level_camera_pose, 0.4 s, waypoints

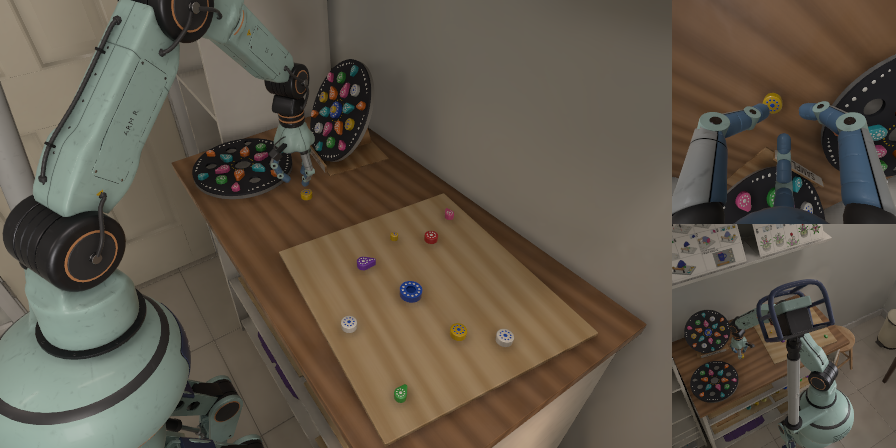R -125 659 941, 0 100 0, -60 0 80, 40, tips 0 -28 146, 25 14 146, -24 14 146. Base. Camera 721, -3 66 75, 100 5 0
R469665485500600500440500580040t500500500i500500500m500500500 B500500500

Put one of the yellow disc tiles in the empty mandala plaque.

R472667482500600500440500580039 B500499500
